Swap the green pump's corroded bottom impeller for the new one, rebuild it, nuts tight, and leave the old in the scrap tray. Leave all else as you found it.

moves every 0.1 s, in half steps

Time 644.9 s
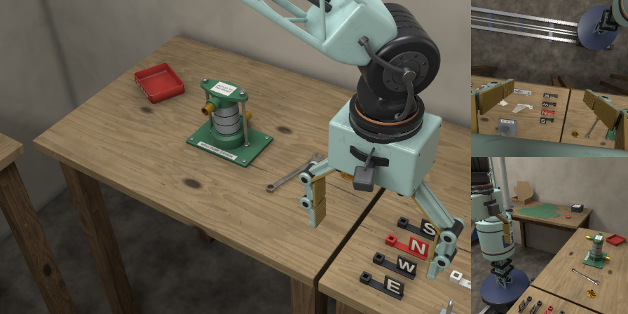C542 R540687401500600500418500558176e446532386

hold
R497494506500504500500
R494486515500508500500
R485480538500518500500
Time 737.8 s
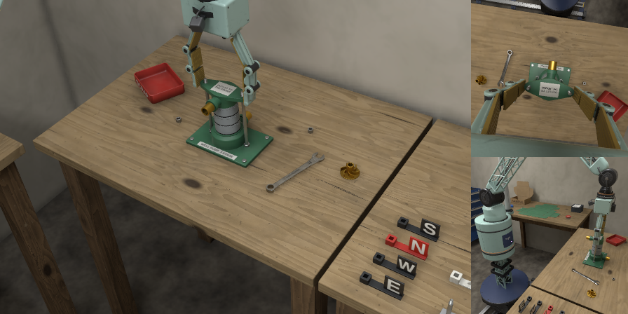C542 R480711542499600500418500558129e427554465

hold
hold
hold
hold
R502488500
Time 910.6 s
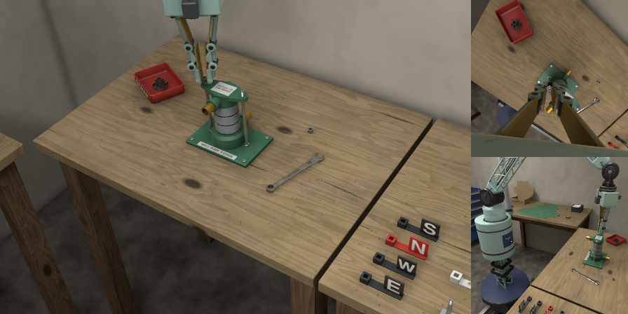C542 R469704549500600500599500484011e419552467

R500500500500534500500
hold
hold
hold
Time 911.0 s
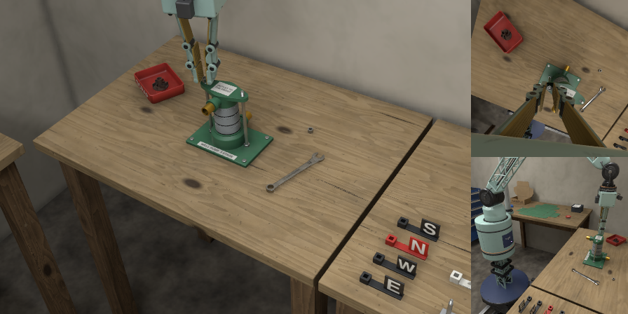C542 R469704549500600500595500469022e419552467

hold
R500500500500484500500
R500500500500452500500
R500500500500428500500
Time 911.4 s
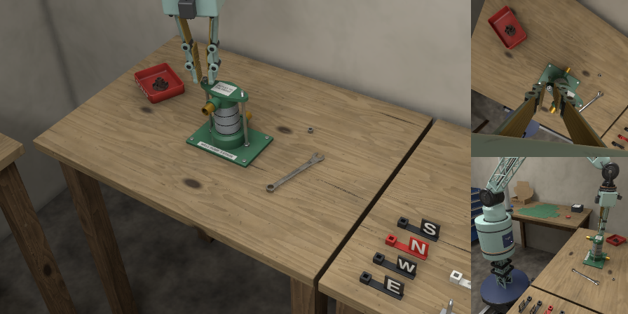C542 R469704549500600500599500485022e419552467

R500500500500418500500
R500500500500418500500
R500500500500418500500
R500500500500418500500
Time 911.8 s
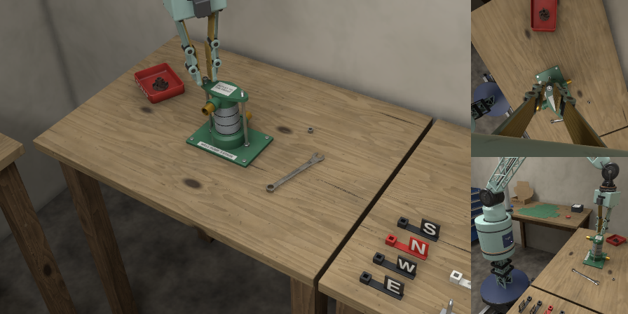C542 R469704549500600500589500545022e419551467

R500500500500418500500
R500500500500418500500
R500500500500418500500
R500500500500418500500
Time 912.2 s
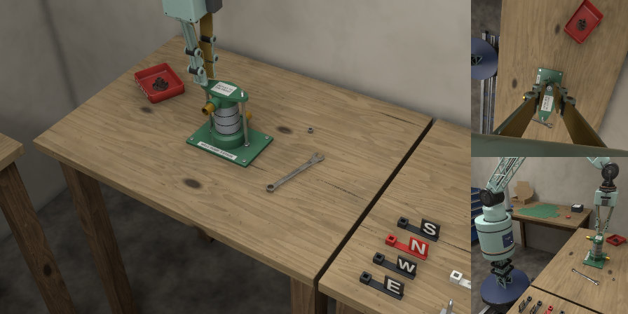C542 R469704549500600500547500588022e419551467

R500500500500418500500
R500500500500418500500
R500500500500420500500
R500500500500420500500
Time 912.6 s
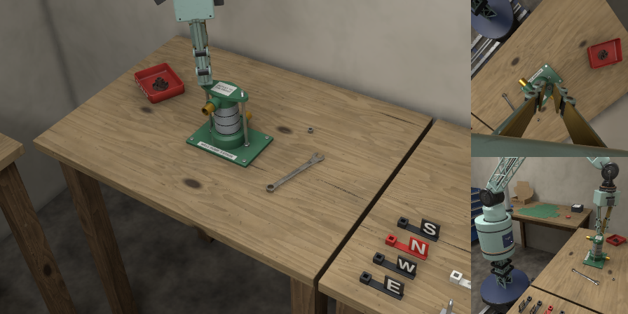C542 R469704549500600500487500599022e419551467

R500500500500418500500
R500500500498418500500
R500500500498418500500
R500500500500418500500
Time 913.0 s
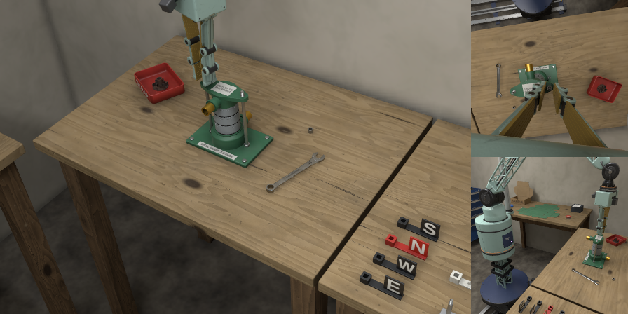C542 R469704549500600500432500573022e419552467

R500500500500418500500
R500500500500418500500
R500500502500418500500
R500498500500420500500
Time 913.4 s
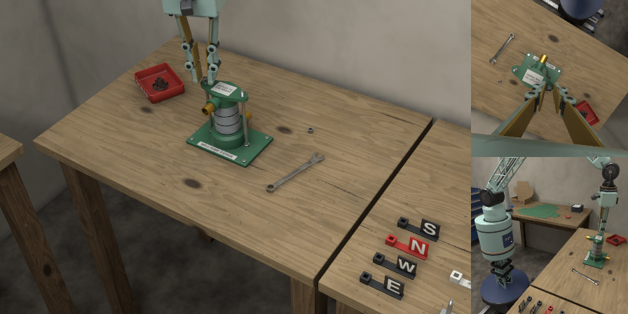C542 R469704549500600500402500519022e419552467

R500500500500420500500
R500500500500418500500
R500500500500418500500
R500500500500418500500
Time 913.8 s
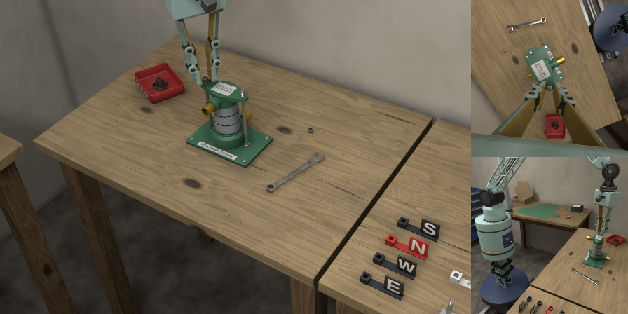C542 R469704549500600500409500459022e419552467

R500500500500418500500
R500500500500418500500
R500500500500418500500
R500500500500418500500
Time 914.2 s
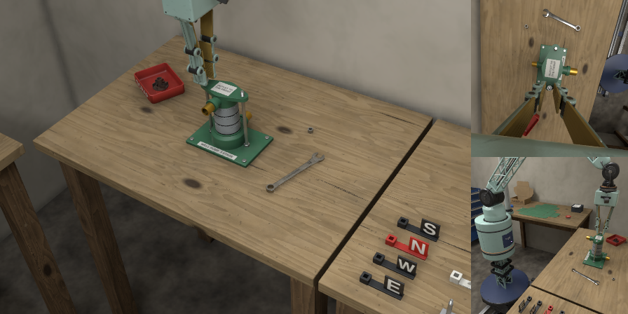C542 R469704549500600500450500413022e419552467

R500500500500420500500
R500500500500420500500
R500500500500418500500
R500500500500440500500
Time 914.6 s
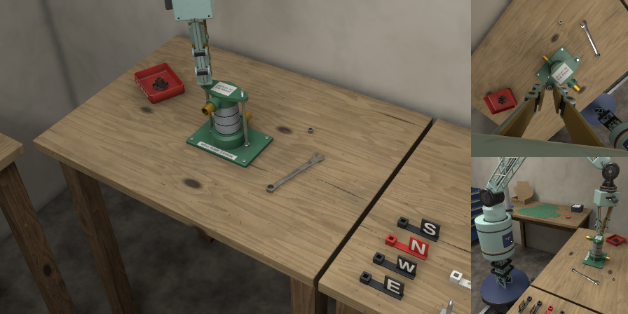C542 R469704549500600500509500400022e419552467

R500500500500474500500
R502500500500494500500
hold
R500500500500502500478
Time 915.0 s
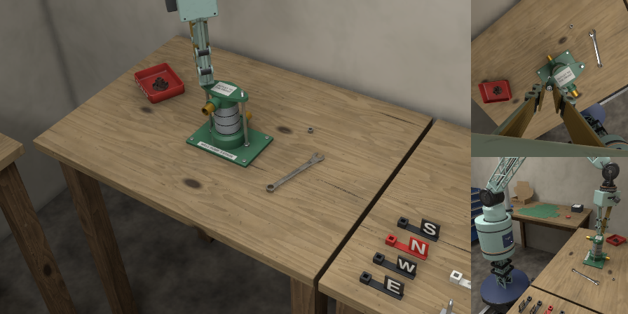C542 R469704549500600500521500402022e419552467

hold
hold
hold
hold
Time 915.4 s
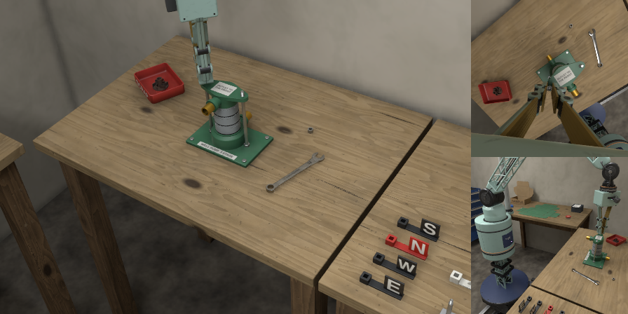C542 R469704549500600499520499402012e419552467

hold
hold
R500500500500520500500
R500500500500554500500
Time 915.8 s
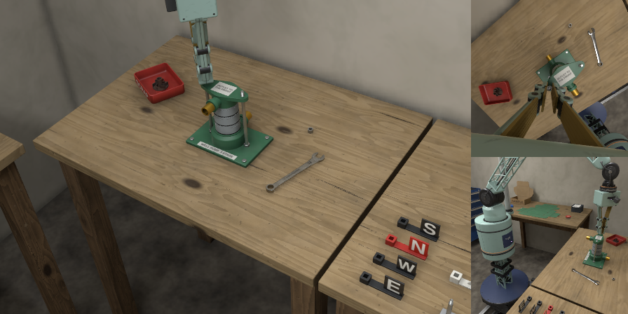C542 R469704549500600500519499402011e419552467

R500500500500576500500
R500500500502582500500
R500500500502582500500
R500500500500582500500
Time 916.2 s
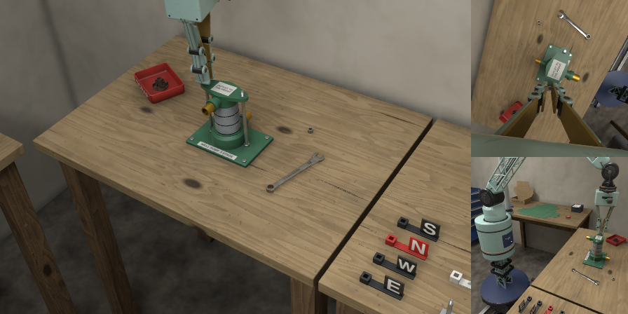C542 R469704549500600500457500410011e419551467

R500500500500582500500
R500500500500580500500
R500500500500582502500
R500500500500582502500
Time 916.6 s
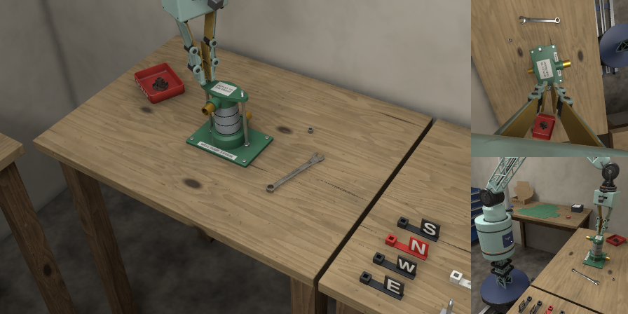C542 R469704549500600500417500445011e419552467

R500500500500582500500
R500500500500582500500
R500500500500582500500
R500500500500580500500
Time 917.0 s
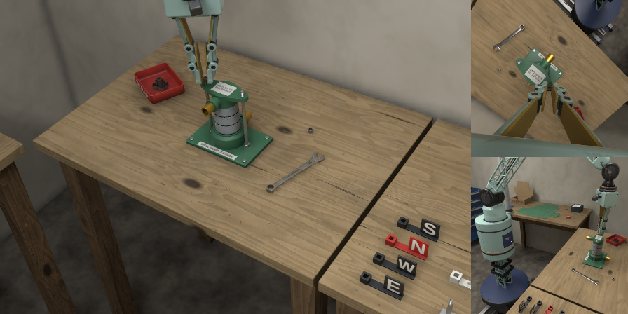C542 R469704549500600500401500512011e419552467

R500500500500580500500
R500500500500582500500
R500500500500582500500
R500500500500582500500
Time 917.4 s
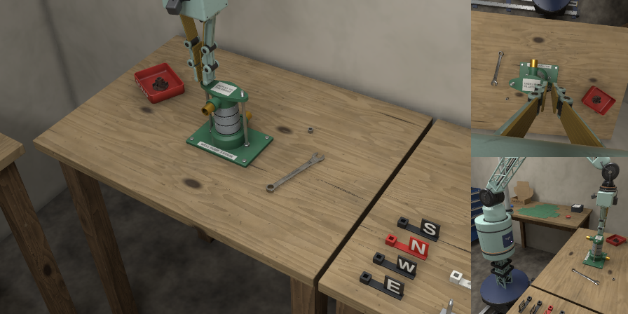C542 R469704549500600500426500567011e419552467

R500500500500582500500
R500500500500582500500
R500500500500582500500
R500500500500582500500
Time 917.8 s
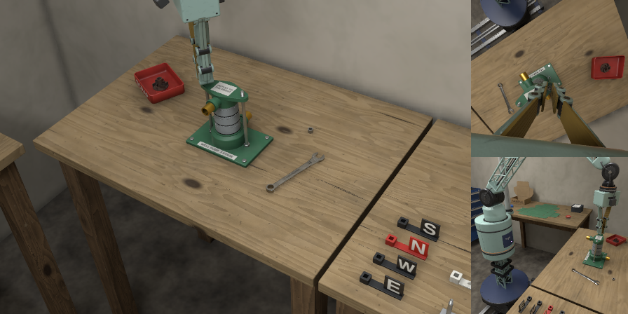C542 R469704549500600500479500598011e419552467

R500500500500582500500
R500500500500582500500
R500500500500582500500
R500500500500580500500
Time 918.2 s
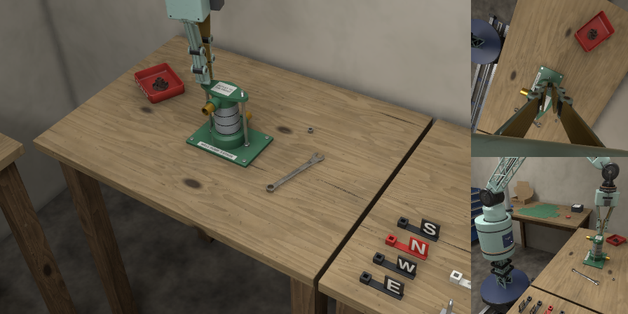C542 R469704549500600500540500592011e419552467

R500500500500580500500
R500500500500582500500
R500500500500582500500
R500500500500582500500
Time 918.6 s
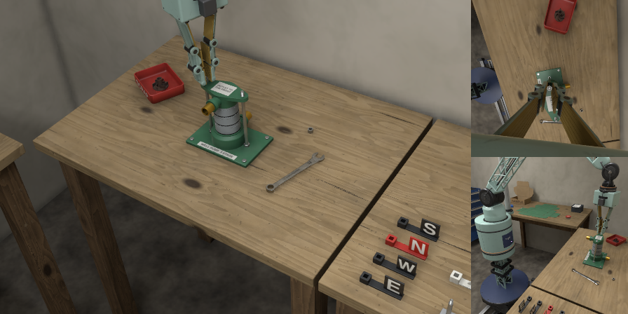C542 R469704549500600500585500552011e419552467

R500500500500582500500
R500500500500582500500
R500500500500582500500
R500500500500580500510
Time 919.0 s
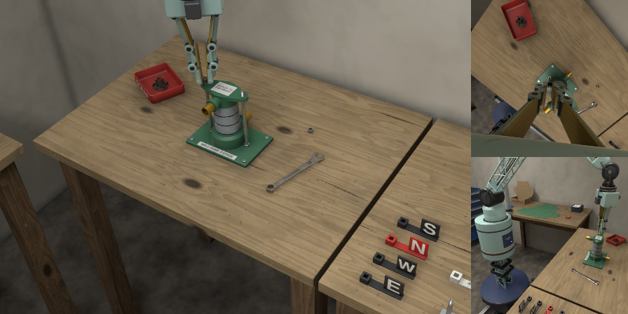C542 R469704549500600500600500492011e419552467

R500500500500554500500
hold
R500500500500502500500
R500500500500496500500
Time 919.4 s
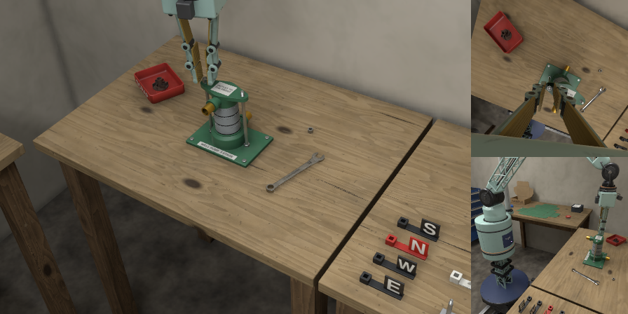C542 R469704549500600500595500469022e419552467

R500500500500472500500
R500500500500440500500
R500500500500422500500
R500500500500418500500
